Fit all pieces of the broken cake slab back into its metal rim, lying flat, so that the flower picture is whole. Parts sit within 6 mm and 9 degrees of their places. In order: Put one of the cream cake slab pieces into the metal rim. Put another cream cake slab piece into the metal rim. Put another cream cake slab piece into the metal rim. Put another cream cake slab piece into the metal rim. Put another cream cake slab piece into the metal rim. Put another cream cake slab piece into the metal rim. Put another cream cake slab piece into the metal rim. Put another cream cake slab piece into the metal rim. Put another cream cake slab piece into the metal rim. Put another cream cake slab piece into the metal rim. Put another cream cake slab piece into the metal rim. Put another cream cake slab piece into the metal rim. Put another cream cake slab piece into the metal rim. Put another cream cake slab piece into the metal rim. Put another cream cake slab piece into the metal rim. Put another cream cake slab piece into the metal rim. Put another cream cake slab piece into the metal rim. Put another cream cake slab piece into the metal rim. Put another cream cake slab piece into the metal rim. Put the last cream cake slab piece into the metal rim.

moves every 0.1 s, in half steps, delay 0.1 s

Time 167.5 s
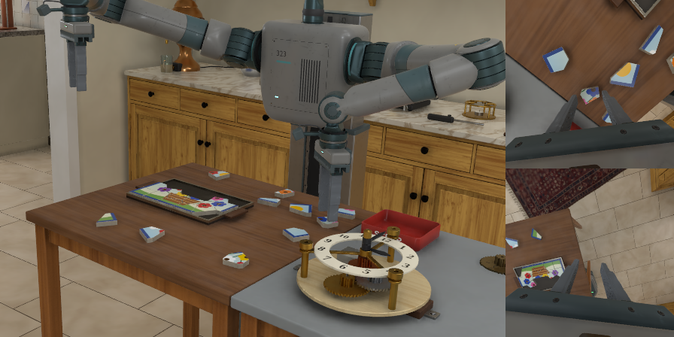C517 R386589690500600500449500586053e390538774 L551652634501600500479500598061e629553622

L501520502
hold
hold
hold
hold
L502500499498500501483
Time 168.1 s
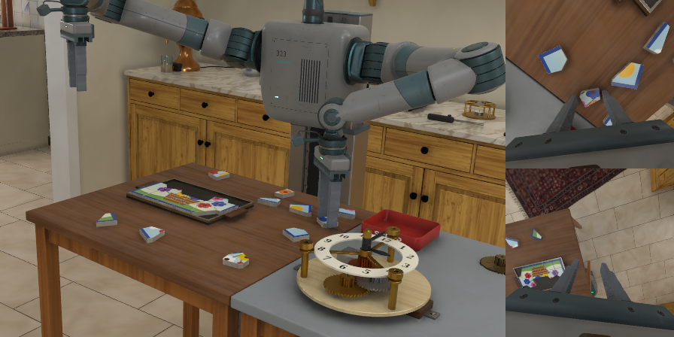C517 R386589690500600500449500586053e390538774 L551654634500600500479500598061e629555621

hold
hold
hold
hold
hold
L501488502500500500500
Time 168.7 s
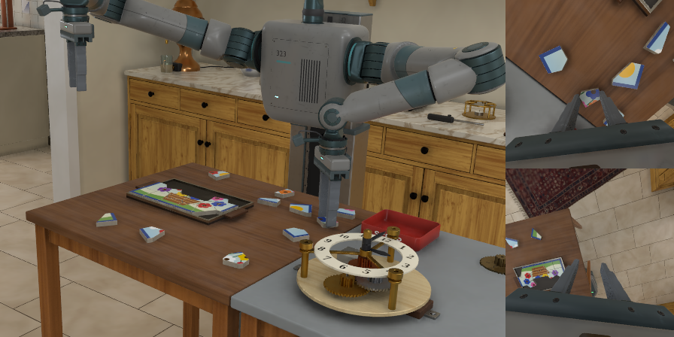C517 R386589690500600500449500586053e390538774 L551654633500600500479500598048e629555621

L501476502e501484502
L496460505e499474503
L486452507500498500500e491470500
L458458520500490500500e454472490
L425470530500484500500e415476479
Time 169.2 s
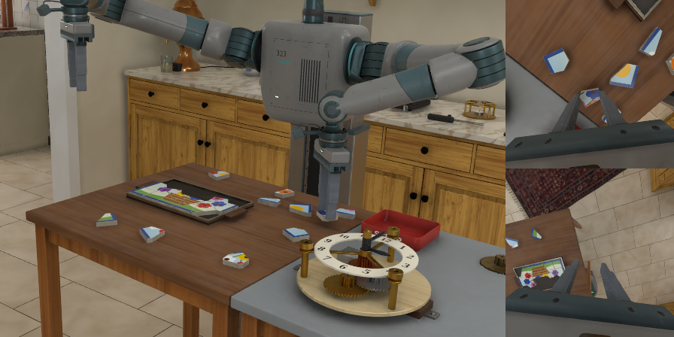C517 R386589690500600500449500586053e390538774 L549648634500600499477500597048e628551622

L393484542502476499500e372478472
L369492548500472500500e346484473
L357496555501468502500e331490480
L352498557499466503500e327494489
L351498560501466502500e330496499
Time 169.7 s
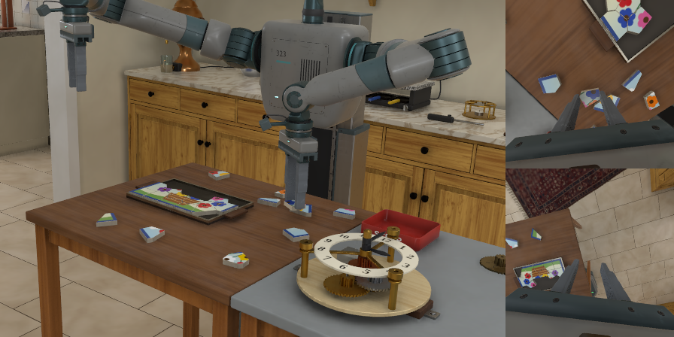C517 R386589690500600500449500586053e390538774 L525646642501600500460500592048e600547617

L353498559501466502500
L352498557501466502500
L352498557499466503500
L352500557499468503500
L353502557499468503500e349512543
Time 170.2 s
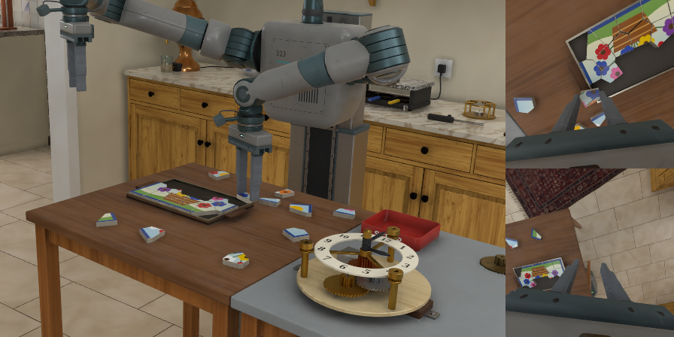C517 R386589690500600500449500586053e390538774 L496646653501600500440500580048e568548620

L362506552499470503500
L378508548501472502500
L412510535501480502500
L446508522499488503500
L476504510498494501500
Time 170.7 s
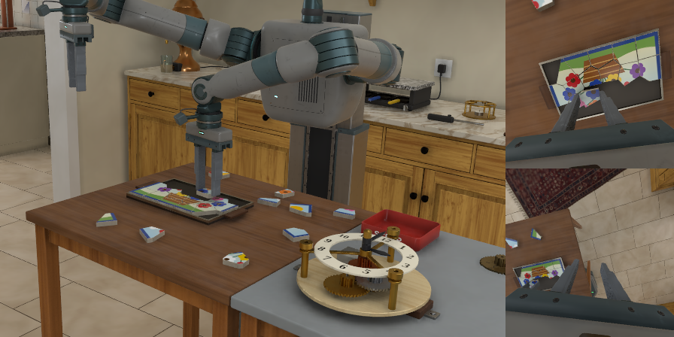C517 R386589690500600500449500586053e390537774 L474648661500600500427500569048e546550628

hold
L501498502500498500500
hold
hold
hold
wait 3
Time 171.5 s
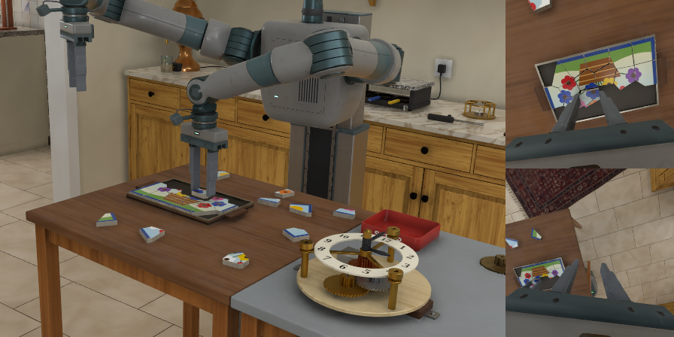C517 R386589690500600500449500586053e390537774 L473648662500600500426500568048e545551628

L504500500
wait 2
L504500500
L503502501
L503506501
L503510501
L504512498
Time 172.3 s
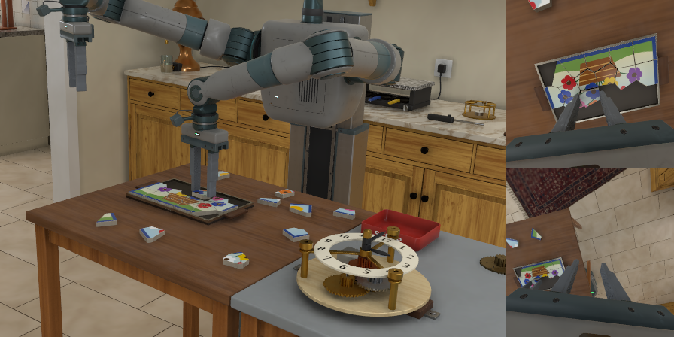C517 R386589690500600500449500586053e390537774 L473649662500600500426500568048e545551628

L504512495500498500500
hold
hold
hold
hold
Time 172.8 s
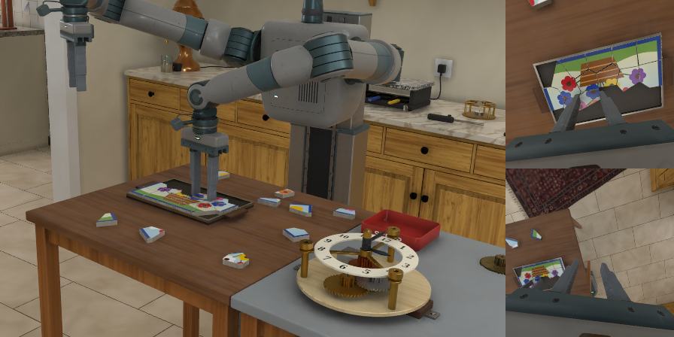C517 R386589690500600500449500586053e390537774 L473651661500600500426500567048e545553628

hold
L503498501498500501510
L503498501498500501504
hold
hold
hold
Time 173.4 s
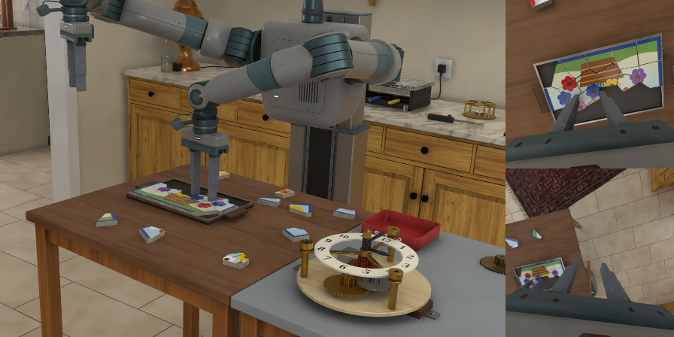C517 R386589690500600500449500586053e390537774 L473651661500600499426500567052e545552628

hold
L503494501
L502486499
L506474486500502500500
L513462459500506500500
L524460424500510500500
L534468392500514500500
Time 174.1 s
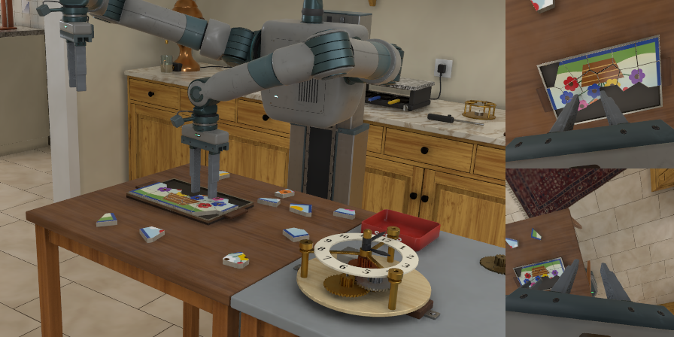C517 R386589690500600500449500586053e390537774 L474648658500600499427501568052e549550627

L540482370503516501503
L544490355500518500500
L544496351500520500500
L545498350500520500500e560516477
L545498350500520500504
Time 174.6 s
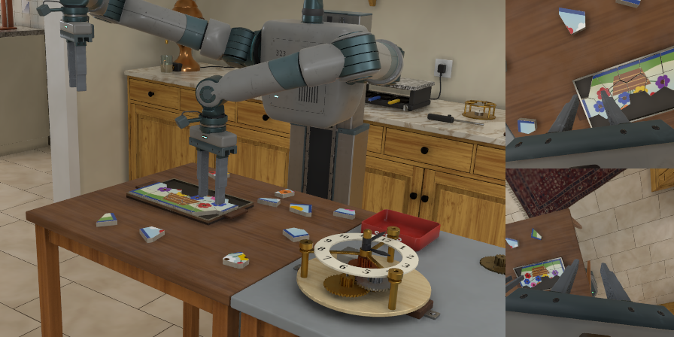C517 R386589690500600500449500586053e390538774 L481645633500600500435500576055e563552621

L544498348498520501500
L546498347498520501503
L546498347498520501500
L546500347498520501500
L544504348498518501500
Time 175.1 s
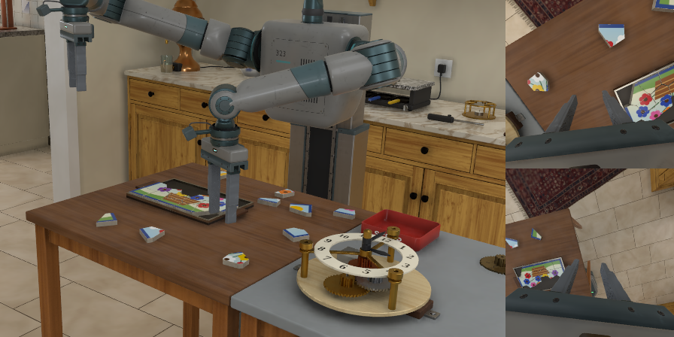C517 R386589690500600500449500586053e390538774 L490645603500600501446499584062e572556618

L543508353498518501504
L540514366497518499500
L534516392497514499500
L523514427497510499500
L514510461
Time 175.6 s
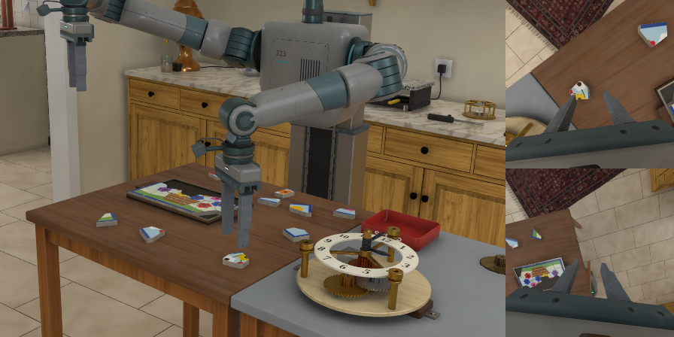C517 R386589690500600500449500586053e390538774 L497647577500600501456499590066e570563618

hold
hold
hold
hold
hold
hold
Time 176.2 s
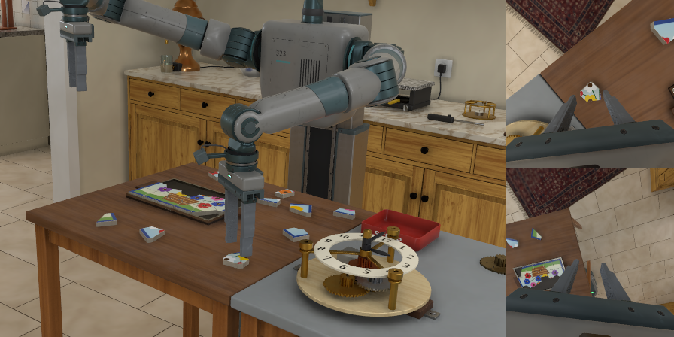C517 R386589690500600500449500586053e390538774 L498648573500600500457500590066e570564618

hold
L503502501
L502508499
L500518500
L500524500
L501528502
L503526501
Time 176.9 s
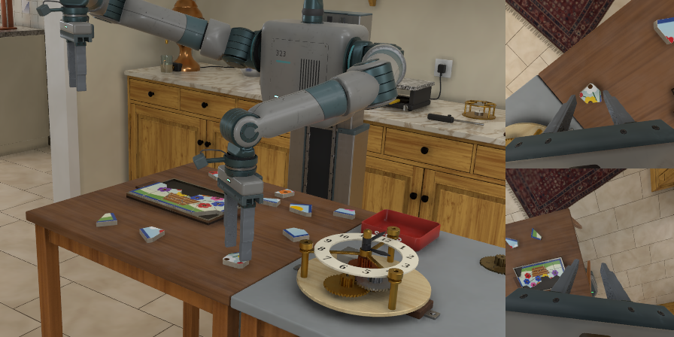C517 R386589690500600500449500586053e390538774 L498652573500600500457500590066e569566618

L503520501
hold
hold
hold
L501500502500500500484
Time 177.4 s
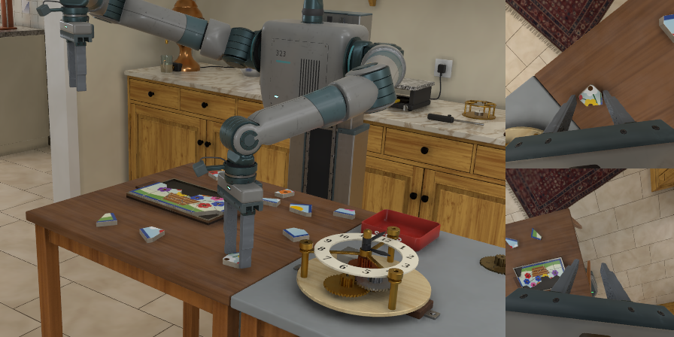C517 R386589690500600500449500586053e390538774 L498654573500600500457500590066e568567618

hold
hold
hold
L503498501501500502495
hold
hold
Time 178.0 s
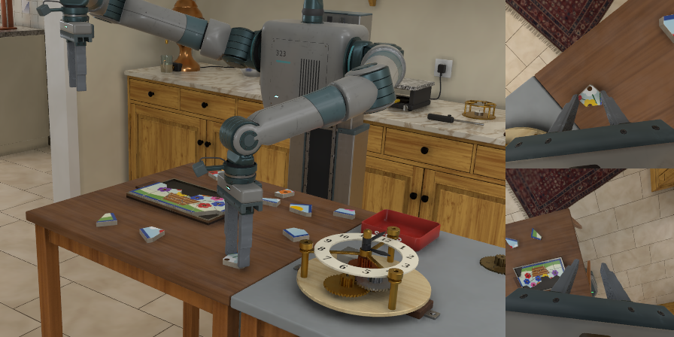C517 R386589690500600500449500586053e390538774 L498654573500600500457500590055e568568618

hold
L504488503
L504476503
L501460506500504500500
L498450514500510500500
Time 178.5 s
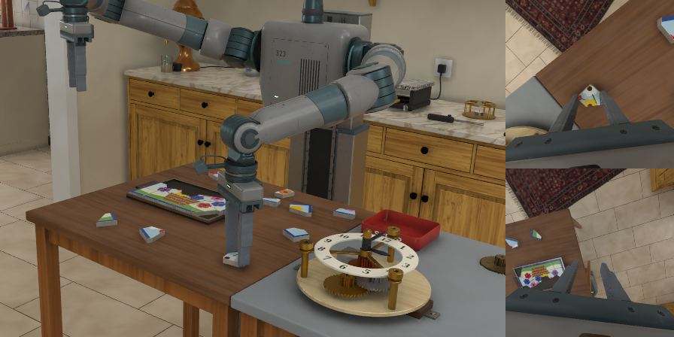C517 R386589690500600500449500586053e390538774 L498652573500600500457500590055e569566618

L489456540500530500500
L481468567500552500500
L471484596500574500500e503478501
L466492615500590500500
L460494627500598500500
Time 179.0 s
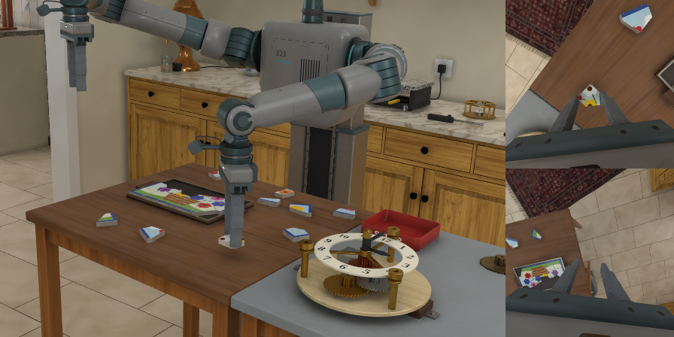C517 R386589690500600500449500586053e390538774 L493646585500600499490501600055e571561617

L459496632502602499500
L459498632502604499500
L459498632502604499500
L460498631502604499500
L460498631501604502500
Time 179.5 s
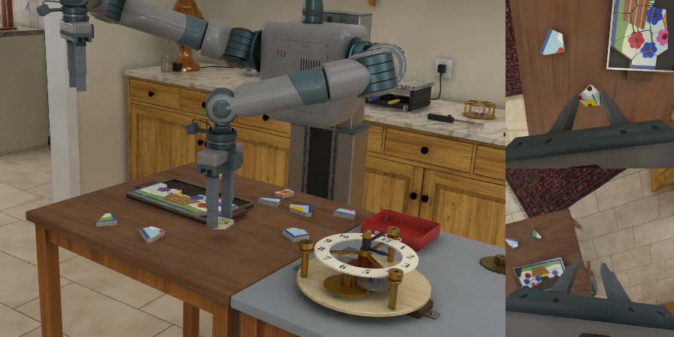C517 R386589690500600500449500586053e390538774 L485646611501600499557500582055e567559619

L459498632501604502500e451498514
L458498631503604501500
L458498631502604499500
L460498630502604499500
L460498631500604500500
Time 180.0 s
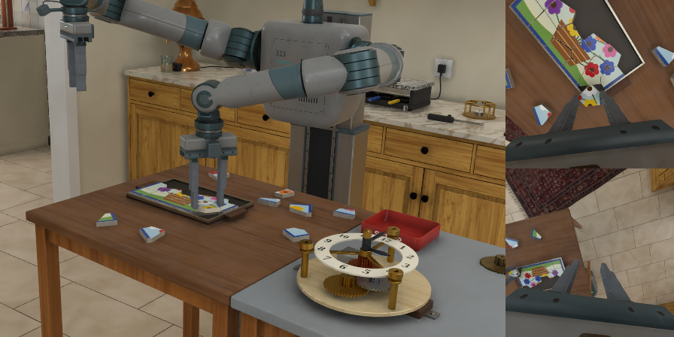C517 R386589690500600500449500586053e390538774 L476646636500600500596500526055e558558622

L460498631500604500500
L459500632500602500500
L460502630500602500500e421504539
L462506622503596501500
L466508608503586501500
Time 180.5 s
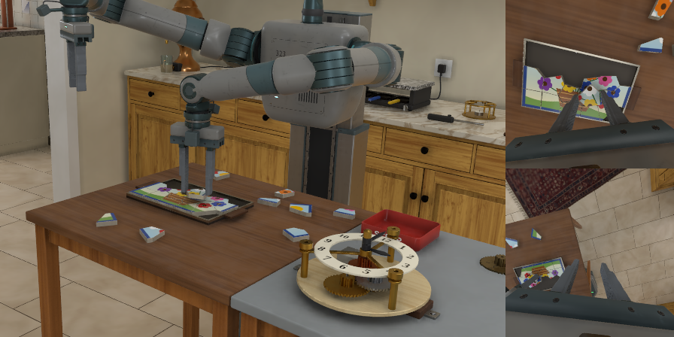C517 R386589690500600500449500586053e391538774 L467647661500600499591499459055e543559628

L476510580503562501500
L488508549501538502500
L495504525500518500500
hold
hold
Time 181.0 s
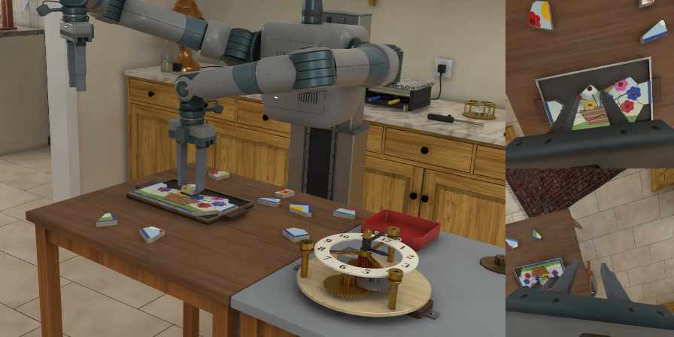C517 R386589690500600500449500586053e391538774 L464649671500600500576500435055e537561632

hold
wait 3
L503500501
L503504501500502500500
L503508501
L503512501
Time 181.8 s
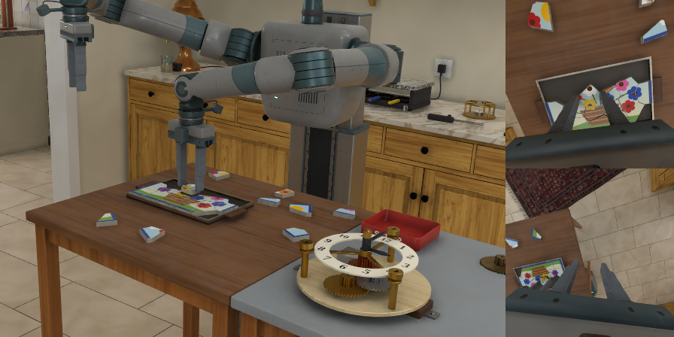C517 R386589690500600500449500586053e391538774 L464649671501600500576500434055e536561632

L502512499
L503510496
L503506496
hold
hold
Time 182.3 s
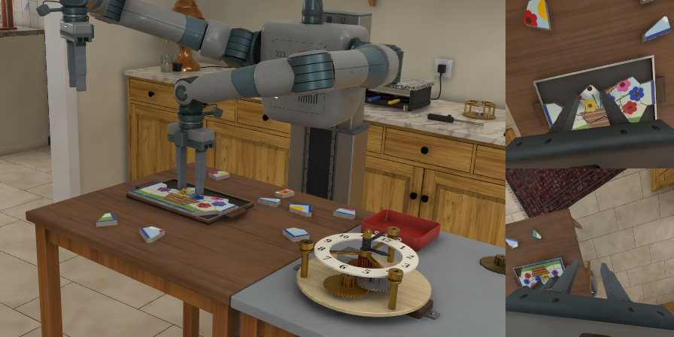C517 R386589690500600500449500586053e391538774 L464651671501600500575500434055e536563632

hold
hold
L503498501499500503510
L503498501499500503503
L503494501
L503486501500500500500
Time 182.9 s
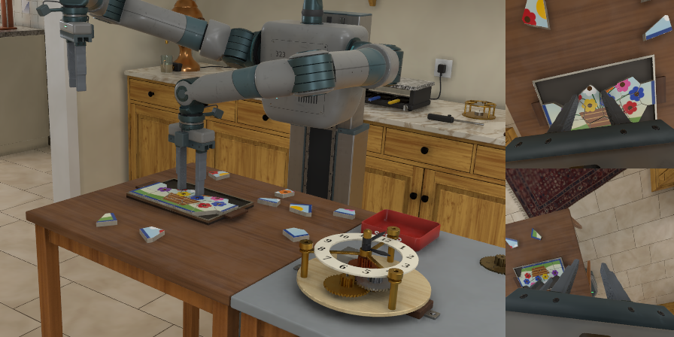C517 R386589690500600500449500586053e391538774 L464651671500600500575500434058e537563632

L507474517
L514462540
L523460574500502500500
L532468605500504500500
L541482630500504500503
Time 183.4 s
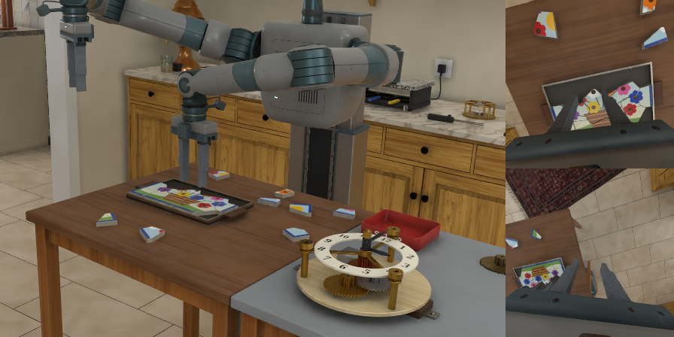C517 R386589690500600500449500586053e391538774 L466646679500600500575500434058e535559633

L545492641500504500500e450488538
L548498647500504500500e441488547
L548502648502506499500
L547508642502506499503
L545514632
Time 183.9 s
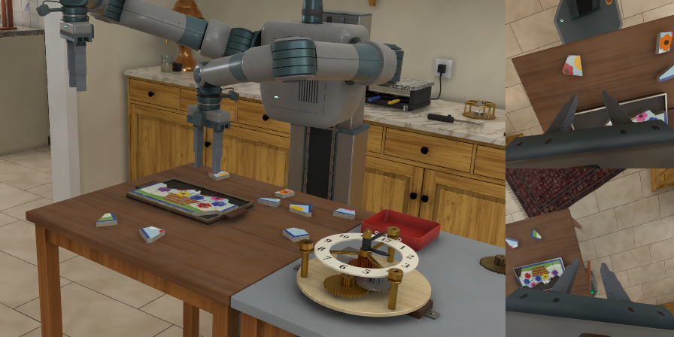C517 R386589690500600500449500586053e391538774 L474645707500600499572500431064e524556642

L535516606
L525514573500502500500
L515510542
hold
hold
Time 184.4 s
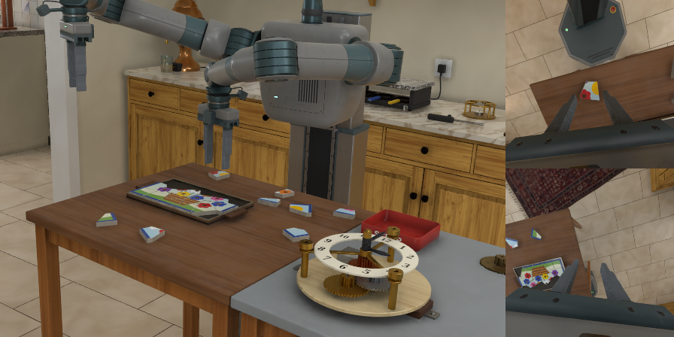C517 R386589690500600500449500586053e391538774 L479648722500600499572500430064e516558649

hold
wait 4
L503504501
L503510501
L503518501
L503524501500502500500
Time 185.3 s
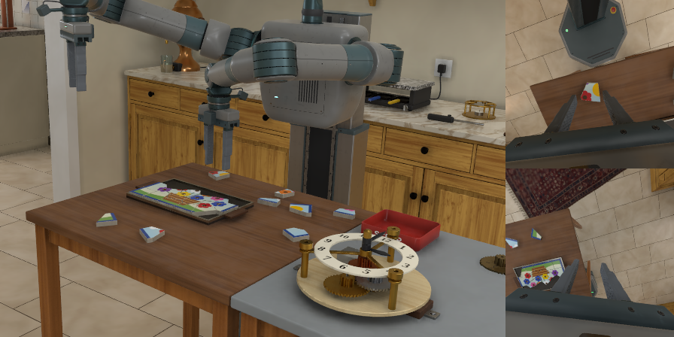C517 R386589690500600500449500586053e391538774 L479649722500600499571500430064e516559649

L503526501
L503526501
L502520499
L502512499
hold
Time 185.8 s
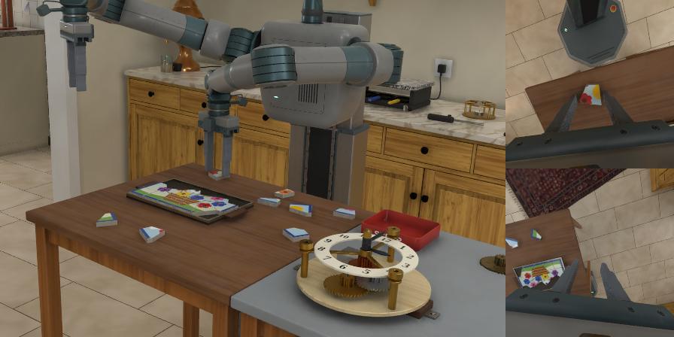C517 R386589690500600500449500586053e391538774 L479654722500600500571500429064e515563650

hold
hold
L503500501500500500483
hold
hold
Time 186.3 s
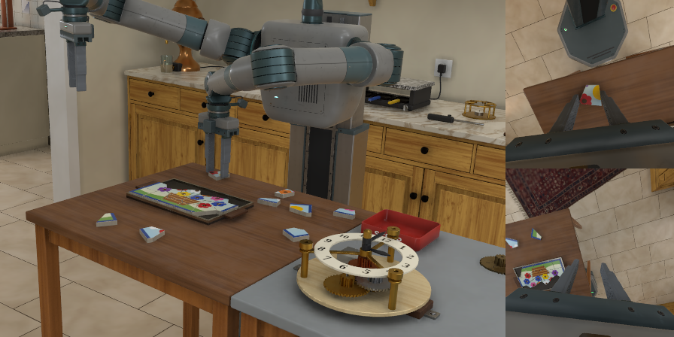C517 R386589690500600500449500586053e391538774 L479655722500600499571500429051e515563650

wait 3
L503488501
L503476501
L502460499500496500500
L500452496500488500500
L492456484500468500500
L485470472500444500500
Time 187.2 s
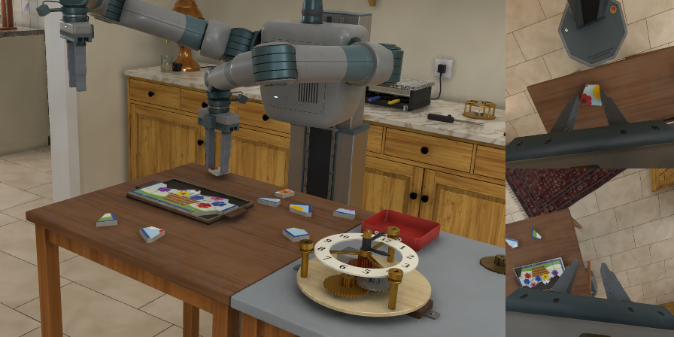C517 R386589690500600500449500586053e391538774 L478649721500600500573500432051e516559649

L476484458500420500500
L470492448501402502500e524496476
L469496444501394502500e524498476
L467496441499390503500e521498480
L468498442498388501500e519500481
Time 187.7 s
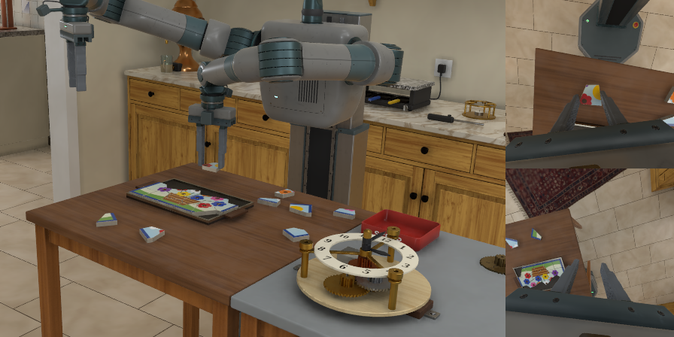C517 R386589690500600500449500586053e391537774 L473647713500600500598500481051e520558645

L467498441498388501500e517500484
L467498441500388500500e517500484
L467498441500388500500e517500484
L468498440501388502500e514498488
L468498440499388503500e512502489
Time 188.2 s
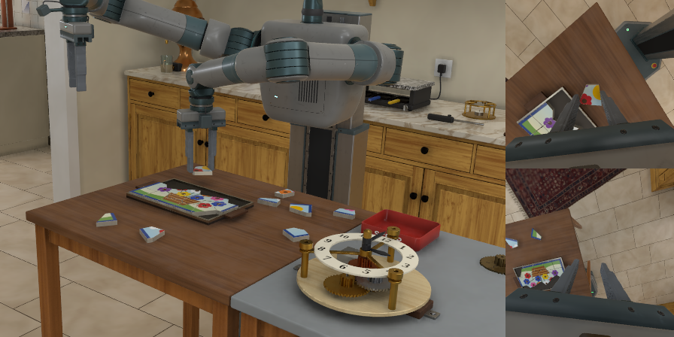C517 R386589690500600500449500586053e390537774 L466646701500600500584500554051e524557642

L468498442498388501500e508498494
L468498442498388501500
L468500442500388500500
L468502442499390503500
L469506446499396503500
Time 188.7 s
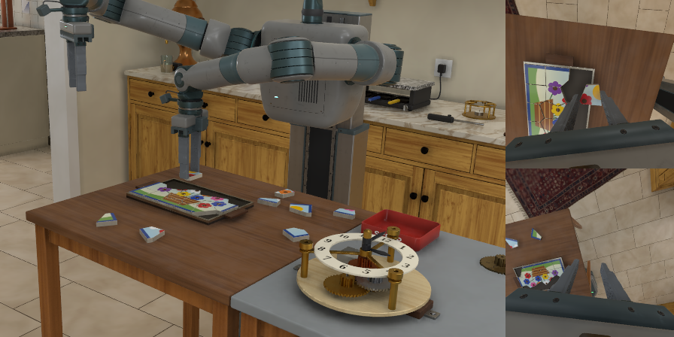C517 R386589690500600500449500586053e391538774 L460647690500600500525500597051e526557640

L473508453499408503500
L481508465500432500500
L489506479500456500500
L496504488
hold
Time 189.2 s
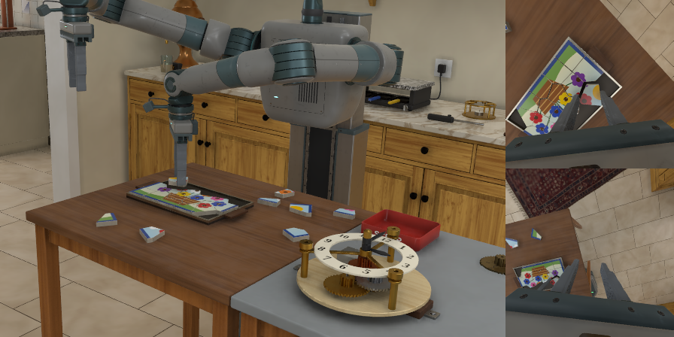C517 R386589690500600500449500586053e391538774 L455648682500600500474500597051e526558640

hold
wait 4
L503500501
L503502501
L503506501
L503510501
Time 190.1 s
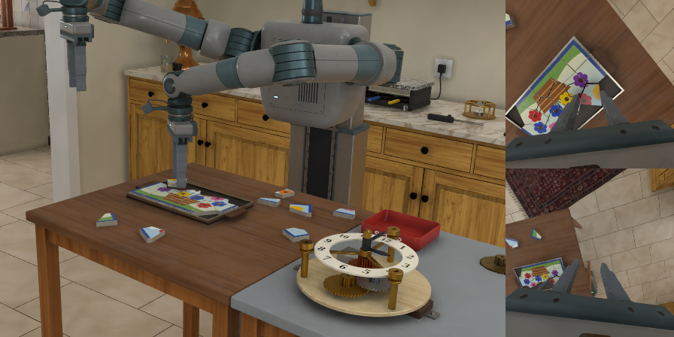C517 R386589690500600500449500586053e391538774 L455649681500600500472500596051e526559640

L502512499
L501510497
L501506497
hold
hold
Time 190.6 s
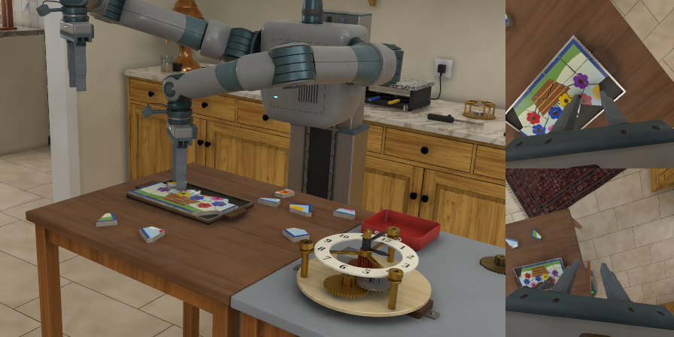C517 R386589690500600500449500586053e391538774 L455651681500600500472500596051e526560640

hold
hold
L503498501500500500510
L503498501500500500503
L503488501
L503468501
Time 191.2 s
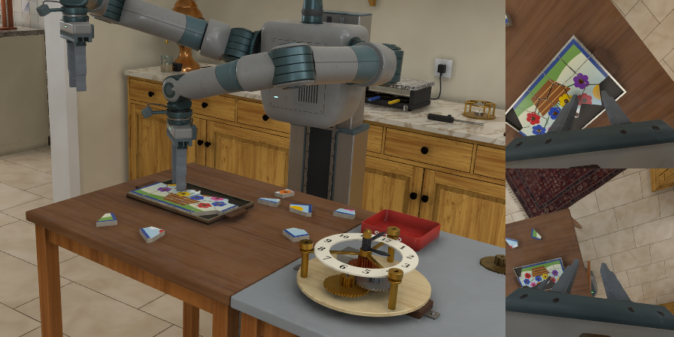C517 R386589690500600500449500586053e391538774 L455651681500600500472500596054e526560640

L505438497
L512406493
R516496501500496500500 L534382480
R537496501500486500500 L566368458
R572496499500472500500 L601360434500500500505e608408448
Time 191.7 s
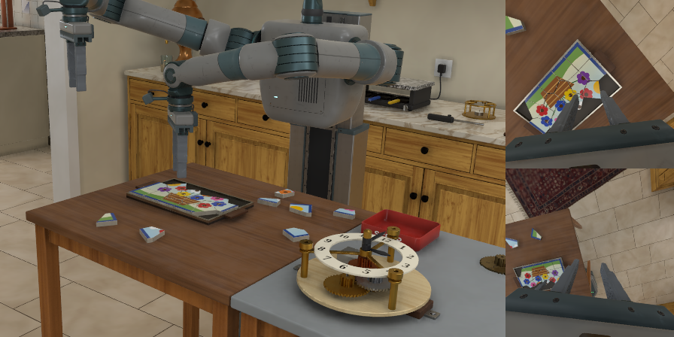C517 R387589690500600500448500585053e391538774 L457637679500600500472500596054e531550637

R611496496500456500500 L625358416
R644498495500444500500 L641358408502500499512
R663498496500436500500 L648358404
R672498496500432500500e512482458 L650360403501500497517
R677498497500430500500e517476446 L649362401
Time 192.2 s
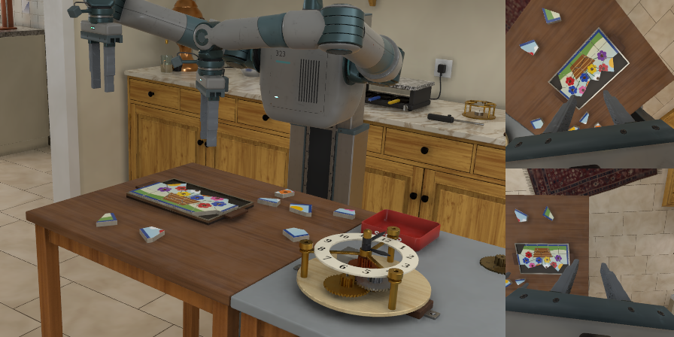C517 R409589689500600500424500565053e392536770 L481610663499600500472500596073e562533626

R677498497500430500503e520474435 L650376403499500498507
R679498497501430497500e525474423 L650400403
R679498497501430497500 L652430402499500498506
R679498497501430497500 L651462400
R678504495501430497500 L650484399501500497507e657530494
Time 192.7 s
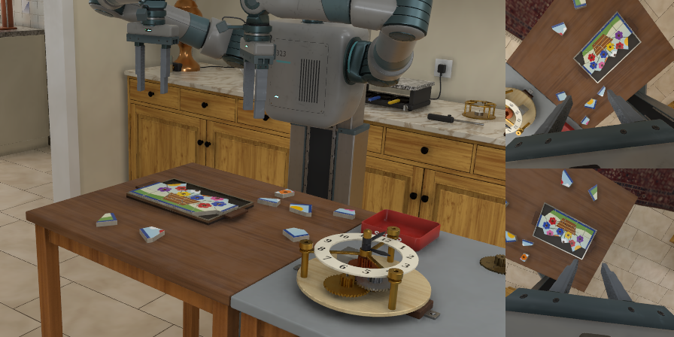C517 R443588689499600500403499524056e397530756 L509590644499600499472500596086e595528623

R676516496501430497500 L649496401e654538501
R676540496501430497500 L649498401502500499507e650540510
R677570497502430499500 L648498404e642542516
R677600497502430499500 L648498402499500498506e635544522
R677622497501428497500 L646498403e625544527
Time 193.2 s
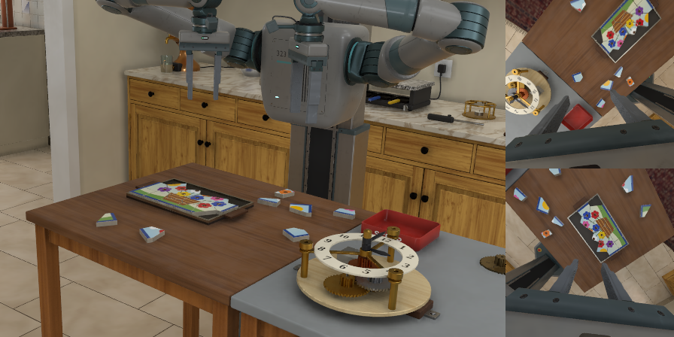C517 R477595688499600500403499477056e409529732 L538589625499600501472499596106e625536624

R677632497499428498500 L646500403497500499507e616544532
R675636498498430496500 L646498403e608546534
R674638499499432498503 L646498403499500498507e597542535
R666638499498434496500 L647498405499500498500e587538536
R642638500499442498500 L645498406499500498506e575534535
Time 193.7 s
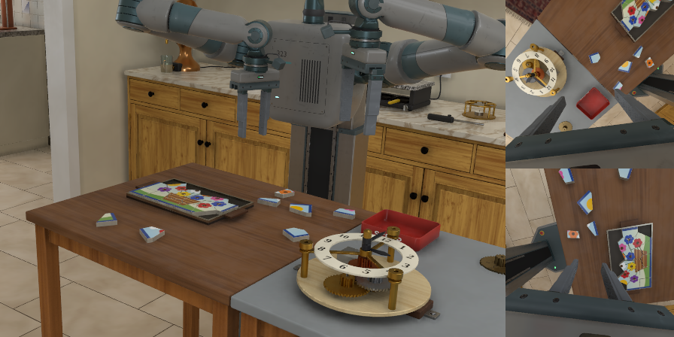C517 R510621687499600500424499435059e432542701 L566589606499600500472499596120e647544631

R606636501499456498500 L641498408e565530534
R566622501499474498500 L626498418
R533598503 L602498433
R513568502498494496500 L569498455
R503538501 L539496475
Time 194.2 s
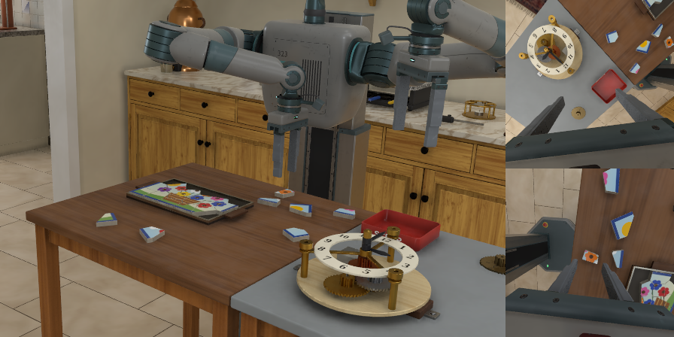C517 R527645687499600501441500419059e446559689 L591589589499600501472499596126e657549637

hold
hold
L501498502
hold
hold
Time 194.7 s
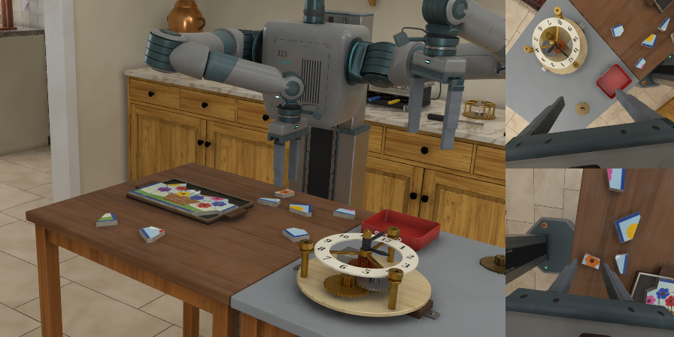C517 R528648686500600500442500419059e445561689 L595589587500600500472500596126e657549637

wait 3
L496496505
R497498504 L494496505
R496500505
hold
hold
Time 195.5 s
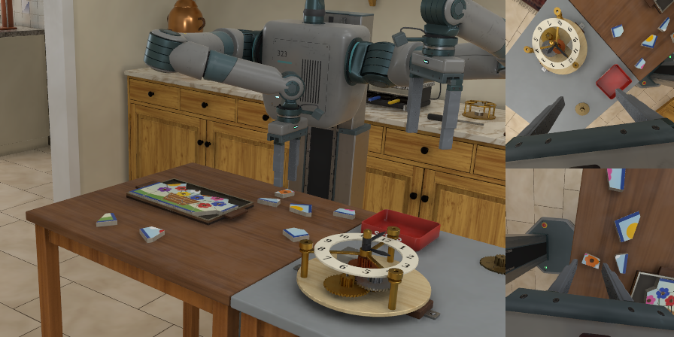C517 R527648687500600500442500419059e445561690 L594589587500600500472500596126e657549637

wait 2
R499502503
R499508503
R498518501500502500500
R500524500
R500528500
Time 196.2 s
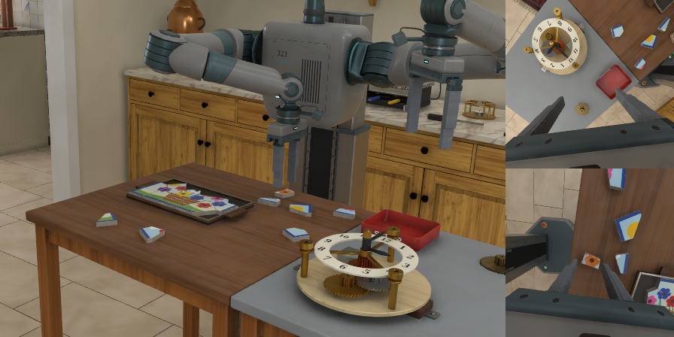C517 R527650687500600500442500419059e445562689 L594589587500600500472500596126e657549637

R501526502
R499520503
R500512504
hold
hold
